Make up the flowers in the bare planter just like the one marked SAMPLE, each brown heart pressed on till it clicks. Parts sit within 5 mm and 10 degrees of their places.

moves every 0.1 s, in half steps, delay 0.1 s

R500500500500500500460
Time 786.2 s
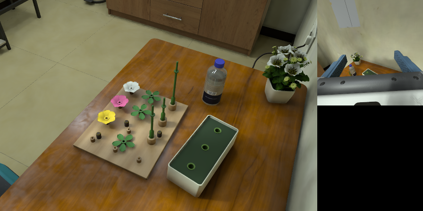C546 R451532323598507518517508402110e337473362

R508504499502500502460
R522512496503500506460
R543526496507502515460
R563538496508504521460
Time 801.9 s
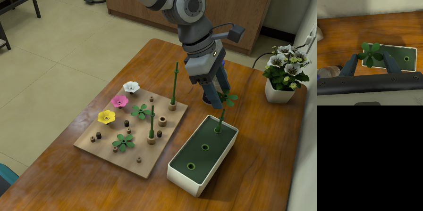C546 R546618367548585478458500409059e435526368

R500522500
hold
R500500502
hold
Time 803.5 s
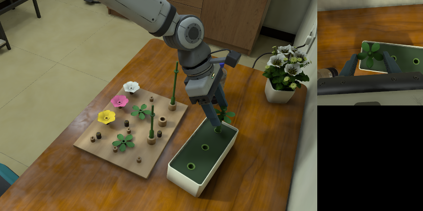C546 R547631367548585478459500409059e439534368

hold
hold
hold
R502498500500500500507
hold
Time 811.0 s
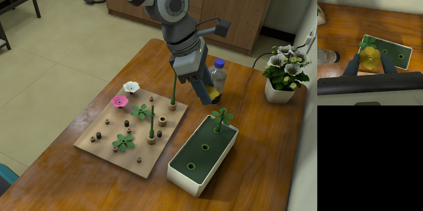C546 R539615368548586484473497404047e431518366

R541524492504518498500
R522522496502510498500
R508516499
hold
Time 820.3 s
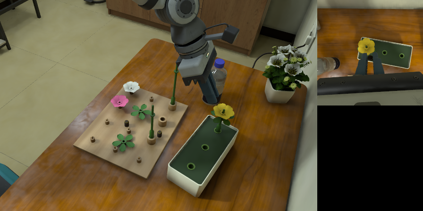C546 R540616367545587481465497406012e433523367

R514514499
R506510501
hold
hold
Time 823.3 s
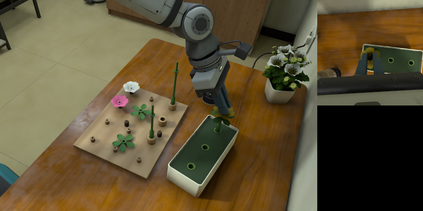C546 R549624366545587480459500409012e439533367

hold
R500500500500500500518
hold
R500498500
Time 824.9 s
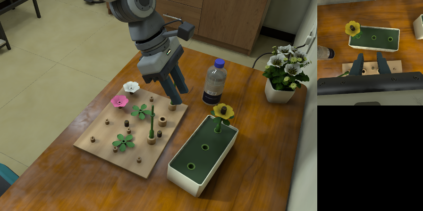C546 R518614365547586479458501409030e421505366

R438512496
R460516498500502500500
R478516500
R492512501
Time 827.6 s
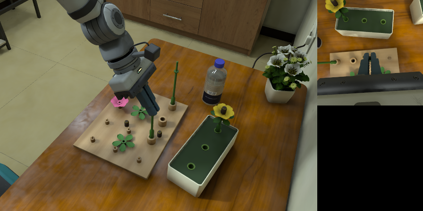C546 R506625364547585478457500410004e419504367

R500458500
R509458491500502500500
R516458477500506500500
R530456459500510500500
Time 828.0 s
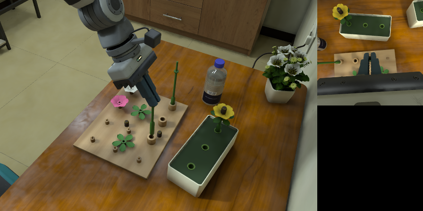C546 R506617364547585478457500410004e415499366

R539454445500512500500
R544464438500512500500
R544478440498510500500
R539496449498506500500
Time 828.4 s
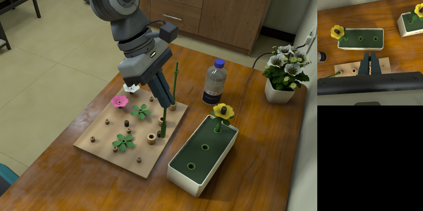C546 R514608353545585474450500414004e415499361

R530508461500504500500
R518514474
R509512487
R502508496
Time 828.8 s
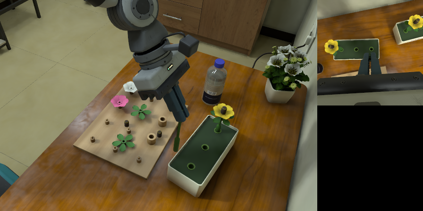C546 R520609345544585472447500415004e420503357

hold
hold
R513504491
R528508482
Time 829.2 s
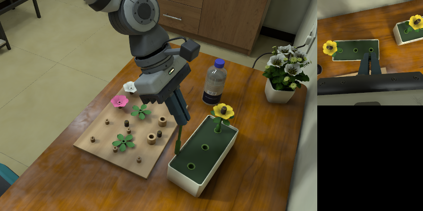C546 R521610344544585472447500415004e420504357

R536512475
R536512477
R526512484
R515514491
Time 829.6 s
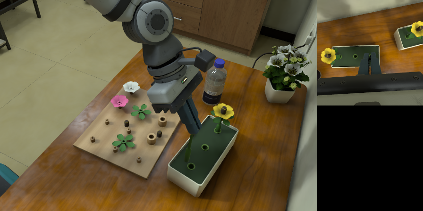C546 R527612339544585472447500415004e425509355

R507516495
R502518498
R500522500
R500528500
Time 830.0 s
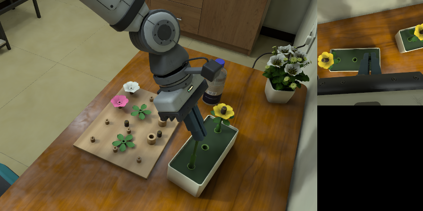C546 R529616338544585472447500415004e427512354

R500528500
R500524500
R498512502
hold
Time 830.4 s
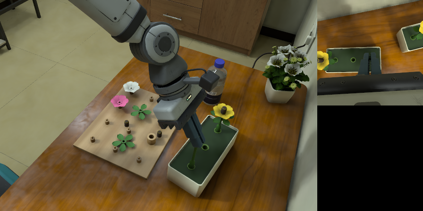C546 R529622338544585472447500415004e429514354

R500504500
hold
R500504500500500500540
R500504500500500500540
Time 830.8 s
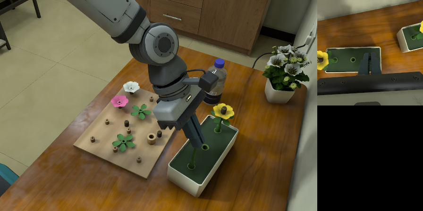C546 R529622338544585472447500415004e429514354

R500502500500500500540
R500496500500500500540
R498492500500500500540
R500484500500500500535
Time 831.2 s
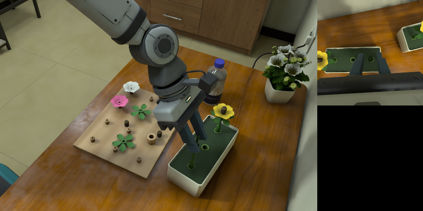C546 R529622338544585472447500415033e429515354

R500472500
R500460500
R498458504
R491474515500496500500
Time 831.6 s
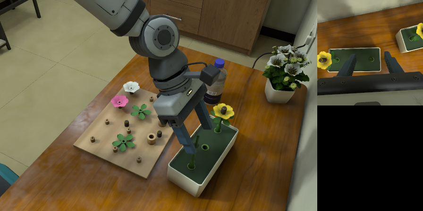C546 R529617338544585472447500415068e427512354

R481492530500492500500
R469512551500486500500
R460526569500482500500
R452536580500480500500
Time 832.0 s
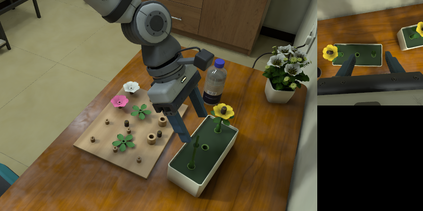C546 R526614344546585475452500412068e424508357

R450544582500478500500
R450548582500476500500
R450550582502478502500
R450552582502478502500
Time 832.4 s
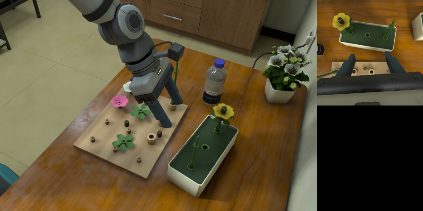C546 R517622359549585481464500407068e422506364

R452554580500478500500
R453556576500480500500
R458554568500482500500
R467548555502484500500
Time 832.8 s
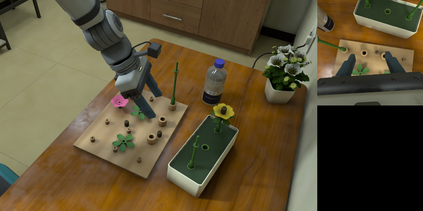C546 R505634378551585490481500402068e422508372

R476542542502488500500
R483532527500492500500
R493524513
R498512504
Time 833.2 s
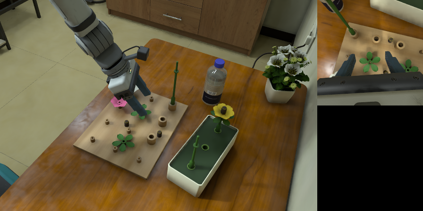C546 R500643387551586495490500401068e424513378

hold
hold
hold
R500510500500500500496
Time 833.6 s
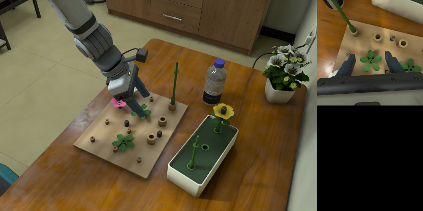C546 R499645388552585495490500400068e425514378

R498522500
R498530500
R498530500
R500524500
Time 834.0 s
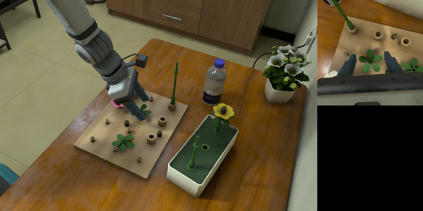C546 R499650388552586495490500400064e427516379

R498520500
hold
hold
hold
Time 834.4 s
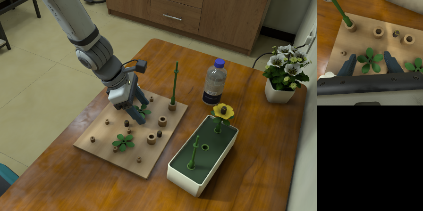C546 R499653388552585495490500400064e428520379

R500500500500500500497
hold
hold
R500500500500500500497
hold
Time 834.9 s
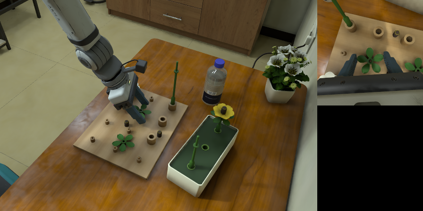C546 R499653388552585495490500400061e428520379

R500500500500500500497
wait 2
R500492500
R500478500
R505464490500502500500
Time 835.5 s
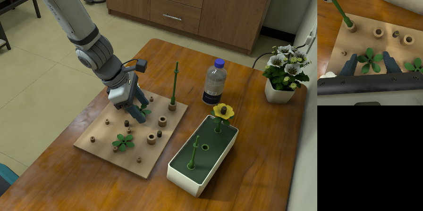C546 R499652388552586495490500400059e428519379

R514454475500506500500
R528446454500512500500
R540438437500516500500
R545434428500520500500
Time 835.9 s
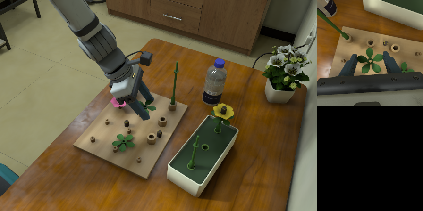C546 R502644383552585492486500401059e425513375

R547434422500522500500
R548436420500522500500
R550440418500522502500
R552440418500522502500
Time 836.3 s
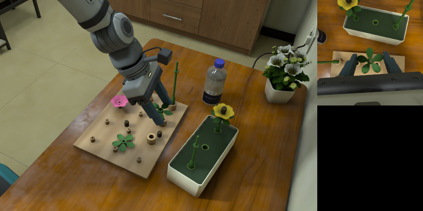C546 R512630367550585485471500404059e423508366

R550444418500522500500
R548448420500520500500
R547454426500520500500
R542464436500518500500
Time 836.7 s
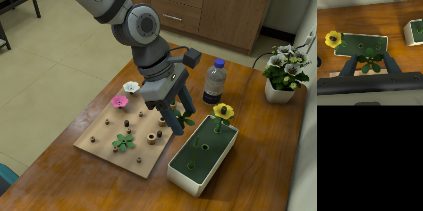C546 R524617347546586477455500411059e424508359

R533478449498514500500
R521492464498510500500
R512508481
R505510492500502498500
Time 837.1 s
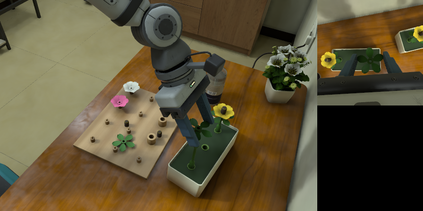C546 R530613338543586472447500415059e426511354

R500506498
hold
hold
hold
R500502500
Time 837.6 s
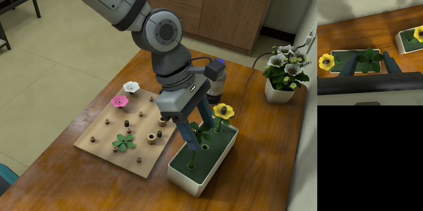C546 R530615337544585472447500415059e427512354

R500504502
R500506502
R500510500
R500516500
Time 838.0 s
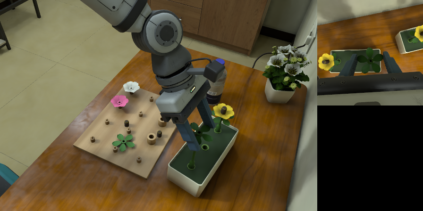C546 R530616337544585472447500415059e428512354

R500520500
R500522500
R500522500
R500522500
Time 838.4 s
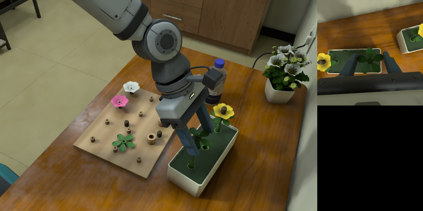C546 R530620337544585472447500415059e429514354

R500522500
R500514500
hold
hold
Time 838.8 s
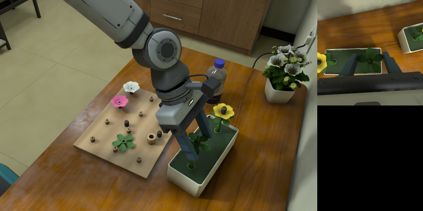C546 R530624337544585472447500415059e431516354

R498498500500500500507
hold
R500496500
R500494500
R500482500
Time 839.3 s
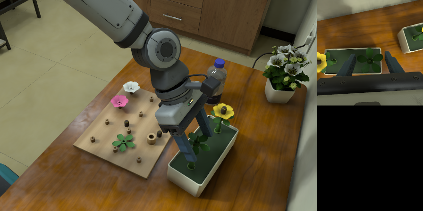C546 R530623337544585472447500415066e430516354

R498470502
R491460511500494500500
R482458522500486498500
R470468539498476498500
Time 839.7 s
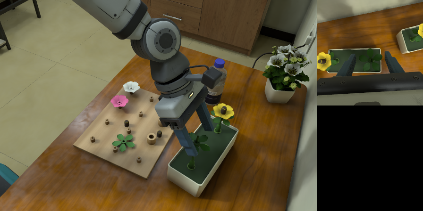C546 R530619338544585473447500415066e428513354

R457484552498470500500
R450498560498466502500
R450506562498464502500
R448514562498464502500
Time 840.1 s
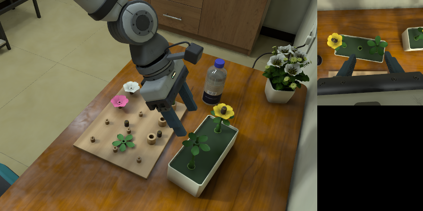C546 R522614348550585482466499406066e421504357

R448518563500464502500
R448520563500464502500
R448522562500464502500
R446526563500464502500
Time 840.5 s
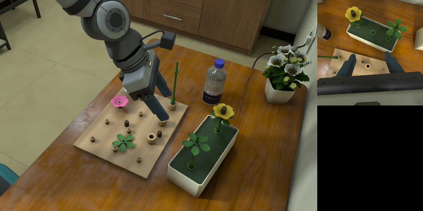C546 R511617362552585494492498400066e416499360

R446530565500464500500
R444534565500464500500
R444538565502464500500
R444542565502464500500
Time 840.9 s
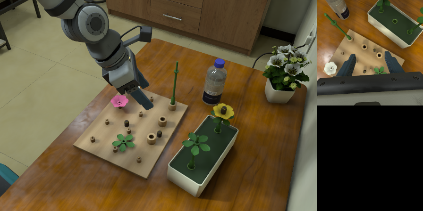C546 R500623375551585508519497402066e414498363

R442546565502464500500
R444550563502464500500
R448552560502468500500
R458554546502474502500
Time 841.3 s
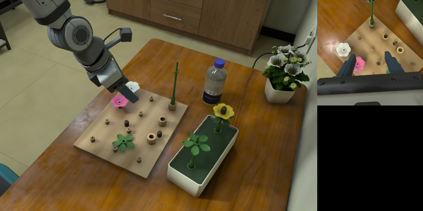C546 R490631387548585520541498409066e416500368

R469550533502480504500
R482540518
R493528507500496502500
R498514502
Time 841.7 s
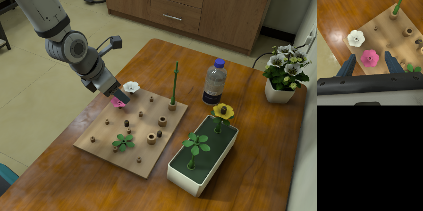C546 R482642396542586529556500417066e420506371

hold
hold
R500516500500500500491
R500532500
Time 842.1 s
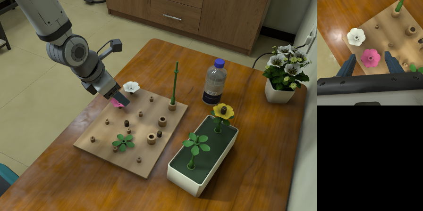C546 R481644397542586529557500418066e421507372

R500536500
R500526500
R500514500
hold
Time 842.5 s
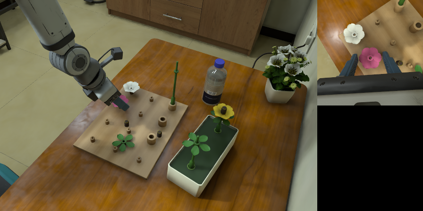C546 R481650397542586529557500418057e425512373

hold
hold
hold
R500500500500500500497
hold
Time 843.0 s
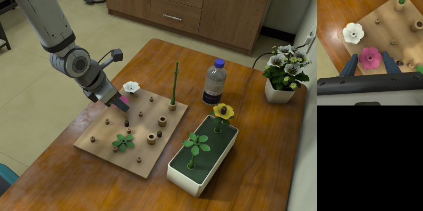C546 R482651397542586529557500418057e426513373

R500500500500500500497
hold
R500498500500500500497
hold
R500498500
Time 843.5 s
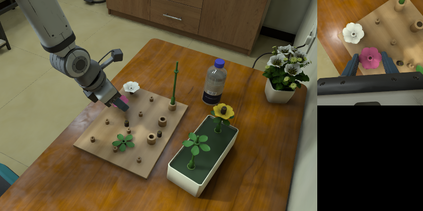C546 R482651397542586529557500418051e426513373

R500488500
R502474498
R511464487500508500500
R522460474498514500500
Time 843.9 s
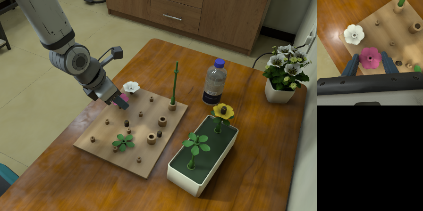C546 R482648397542586529557500418051e424511372

R536456457498524500500
R545452446498530502500
R548452440498534502500
R552452438498534502500
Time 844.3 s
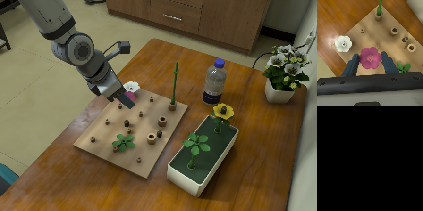C546 R488639388545587521543499410051e420505368

R550456438498534502500
R554456437496536502500
R552456436498536500500
R552456438498534500500
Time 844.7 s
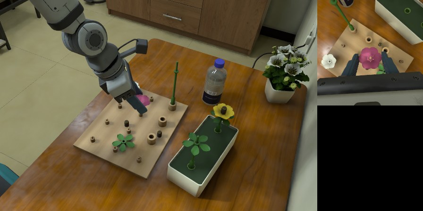C546 R499630375548587507519498402051e418502364

R552458438498534500500
R552460440500536500500
R550462440500536498500
R548464440500536498500
